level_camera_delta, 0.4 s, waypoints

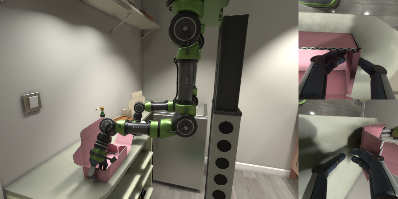R -142 501 984, -36 62 -69, -12 -77 -63, 13, tips 0 -16 146, 12 15 146, -12 15 146. L -243 522 674, -14 99 4, -35 -1 -94, 12, tips 0 15 142, 12 -13 142, -12 -14 145. Base. Camera 540, 0 23 97, 100 0 0

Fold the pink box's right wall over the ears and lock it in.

R490458458510501496501t500500500i500500500m500500500 L501509499498499500501t500498499i500496504m500498501 B500500500
